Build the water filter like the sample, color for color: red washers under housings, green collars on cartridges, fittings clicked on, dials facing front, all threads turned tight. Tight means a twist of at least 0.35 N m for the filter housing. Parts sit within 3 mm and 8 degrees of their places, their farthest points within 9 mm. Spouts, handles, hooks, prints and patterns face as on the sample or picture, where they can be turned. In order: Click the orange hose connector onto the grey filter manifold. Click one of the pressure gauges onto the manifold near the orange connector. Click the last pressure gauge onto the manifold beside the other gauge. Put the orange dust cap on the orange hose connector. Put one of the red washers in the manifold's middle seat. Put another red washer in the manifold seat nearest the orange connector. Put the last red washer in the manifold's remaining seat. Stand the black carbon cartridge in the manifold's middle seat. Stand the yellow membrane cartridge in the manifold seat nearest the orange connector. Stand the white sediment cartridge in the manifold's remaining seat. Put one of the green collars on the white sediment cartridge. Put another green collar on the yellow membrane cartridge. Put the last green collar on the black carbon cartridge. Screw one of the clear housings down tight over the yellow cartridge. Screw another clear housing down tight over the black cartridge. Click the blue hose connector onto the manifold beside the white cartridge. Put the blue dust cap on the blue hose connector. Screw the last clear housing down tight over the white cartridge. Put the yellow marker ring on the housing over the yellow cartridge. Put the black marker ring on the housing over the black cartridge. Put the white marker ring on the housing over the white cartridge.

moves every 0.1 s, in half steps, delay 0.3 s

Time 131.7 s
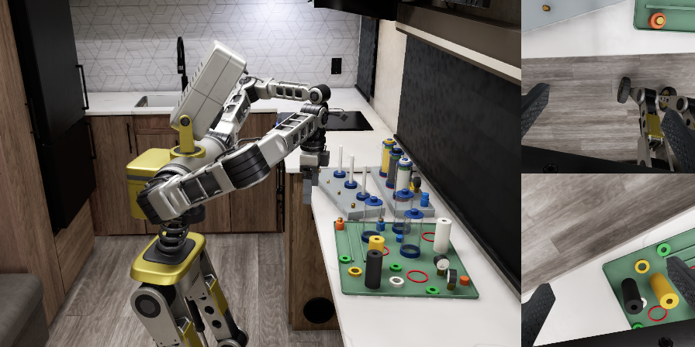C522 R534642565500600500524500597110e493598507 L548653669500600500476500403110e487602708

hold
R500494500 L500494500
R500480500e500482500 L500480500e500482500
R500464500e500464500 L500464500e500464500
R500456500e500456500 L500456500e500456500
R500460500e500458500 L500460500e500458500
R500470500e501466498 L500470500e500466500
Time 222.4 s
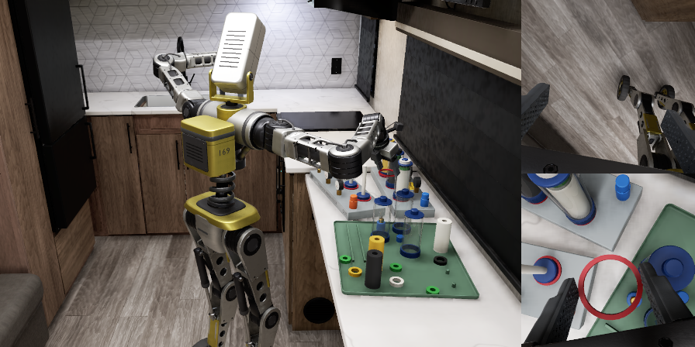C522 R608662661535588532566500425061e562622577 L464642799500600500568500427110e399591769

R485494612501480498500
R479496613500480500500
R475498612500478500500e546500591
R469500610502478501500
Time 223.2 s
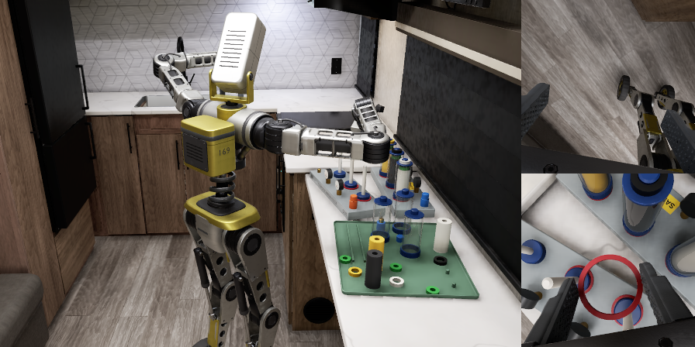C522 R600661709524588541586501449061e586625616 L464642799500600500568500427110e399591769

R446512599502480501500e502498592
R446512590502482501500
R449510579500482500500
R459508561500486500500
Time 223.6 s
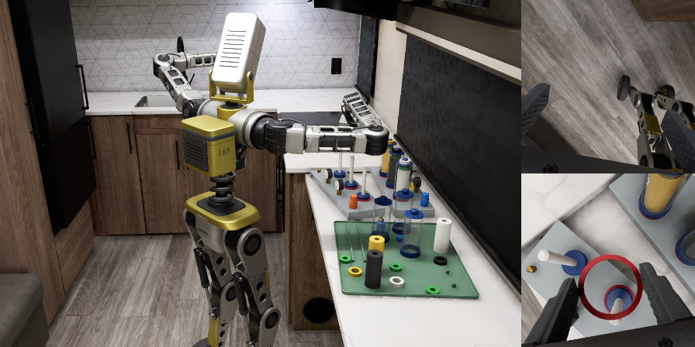C522 R589663732517588544593500463061e588626637 L464642799500600500569500427110e399591769

R472506540502492501500
R485504521502496501500
R494502507500498500500
hold
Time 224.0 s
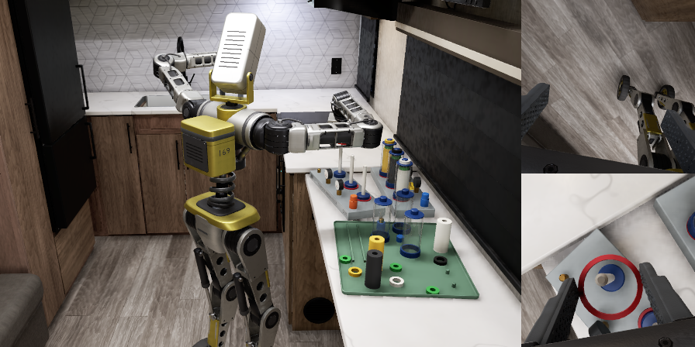C522 R580664745513588546596500473061e586626650 L464642799500600500568500427110e399591769

hold
hold
R502512501
R502530501
R500556500
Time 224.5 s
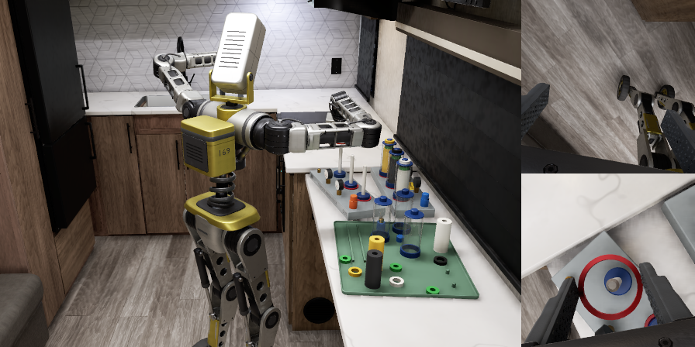C522 R580665746512588546596500474061e586626651 L464642799500600500568500427110e399591769

R501578498
R501592498
R501592498
R500582500
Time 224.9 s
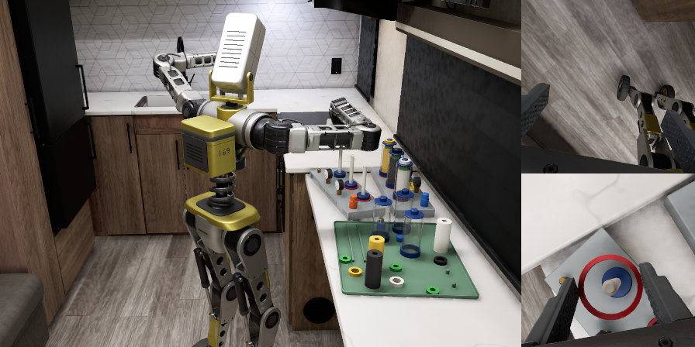C522 R580676746512588546596500474061e586632650 L464642799500600500568500427110e399591769

R500566500
R500546500
R500528500
R500512500
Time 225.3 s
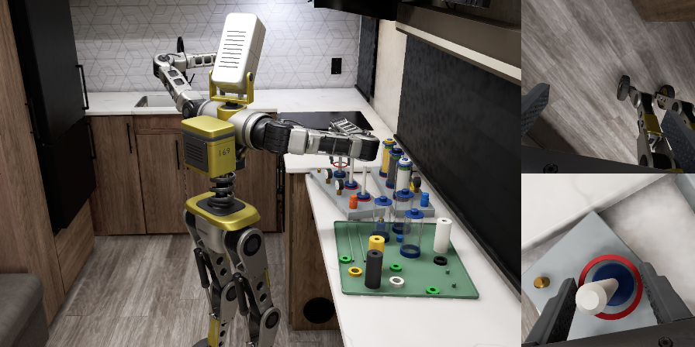C522 R580693746512588546596500474061e585640650 L464642799500600500568500427110e399591769

hold
hold
hold
R500506500
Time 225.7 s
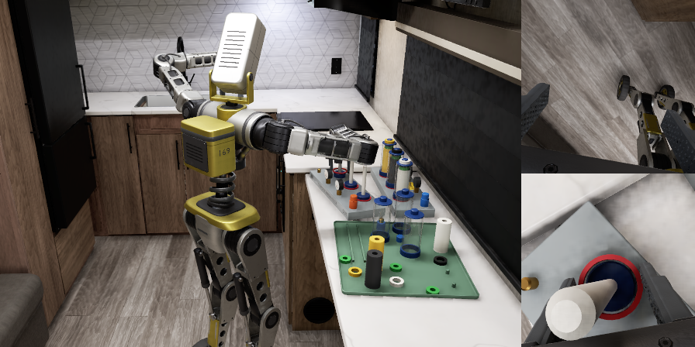C522 R580697746512588546596500474061e584642650 L464642799500600500568500427110e399591769

R500512500
R500518500
R500518500
R498518499
R498514499
